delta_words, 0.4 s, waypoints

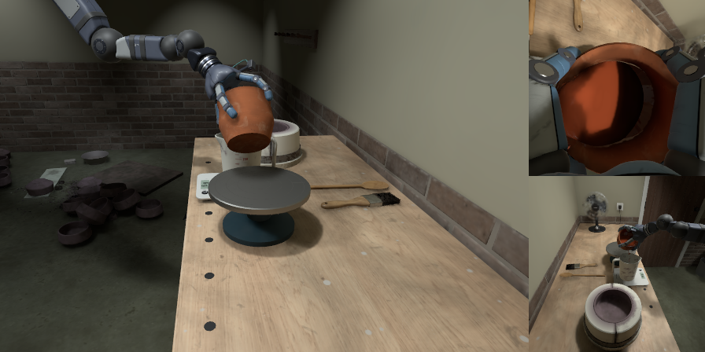R -27 190 813, 64 60 -48, -43 -23 -87, 135, tips 0 -66 149, 62 1 147, 0 85 145, -80 1 148. Base. Camera 1229, 1 39 92, 100 -3 0

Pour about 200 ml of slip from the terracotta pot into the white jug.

R right 3 up 2 away 2 tipnear 4 ccw 2 tipright 1 close 15t501523500i454501492m492456505r543514502
